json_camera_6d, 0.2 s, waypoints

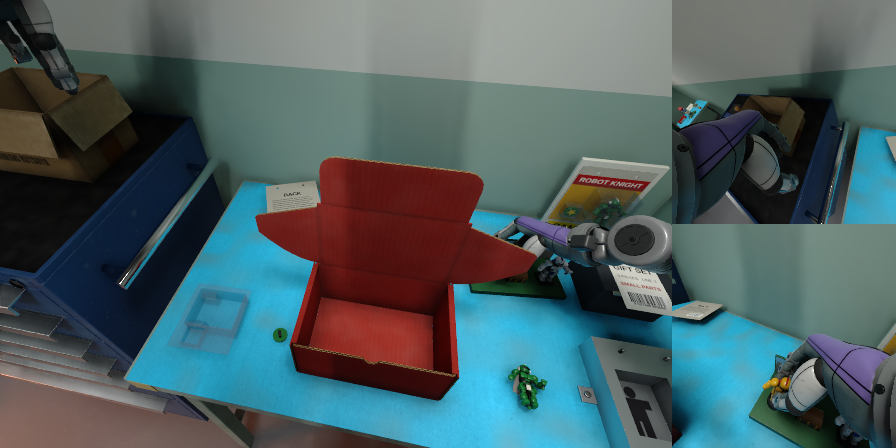R 304 68 616, -46 62 64, -3 -73 69, 16, tips 15 29 124, 24 58 126, 6 61 125, -10 43 56. L -360 -193 433, 10 76 65, 64 45 -63, 34, tips 15 -22 124, 23 -71 126, 6 -71 125, -10 -40 66. Base. Head -8 47. Camera 556, 0 -68 -73
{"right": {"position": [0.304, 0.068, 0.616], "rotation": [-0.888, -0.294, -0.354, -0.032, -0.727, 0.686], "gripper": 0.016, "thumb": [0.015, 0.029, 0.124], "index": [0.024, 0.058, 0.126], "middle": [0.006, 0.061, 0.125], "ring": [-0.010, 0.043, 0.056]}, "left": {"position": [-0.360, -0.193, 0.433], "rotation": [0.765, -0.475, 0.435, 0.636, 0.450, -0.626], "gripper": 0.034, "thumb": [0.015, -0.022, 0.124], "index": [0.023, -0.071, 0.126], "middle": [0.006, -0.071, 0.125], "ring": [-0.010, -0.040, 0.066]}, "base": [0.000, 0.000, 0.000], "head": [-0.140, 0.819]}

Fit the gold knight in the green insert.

{"right": {"position": [0.304, 0.069, 0.616], "rotation": [-0.897, -0.287, -0.335, -0.032, -0.715, 0.699], "gripper": 0.001, "thumb": [0.016, 0.041, 0.121], "index": [0.022, 0.051, 0.123], "middle": [0.006, 0.056, 0.123], "ring": [-0.010, 0.043, 0.056]}, "left": {"position": [-0.360, -0.193, 0.433], "rotation": [0.765, -0.475, 0.436, 0.636, 0.450, -0.626], "gripper": 0.034, "thumb": [0.015, -0.022, 0.124], "index": [0.023, -0.071, 0.126], "middle": [0.006, -0.071, 0.125], "ring": [-0.010, -0.040, 0.065]}, "base": [0.000, 0.000, 0.000], "head": [-0.139, 0.819]}
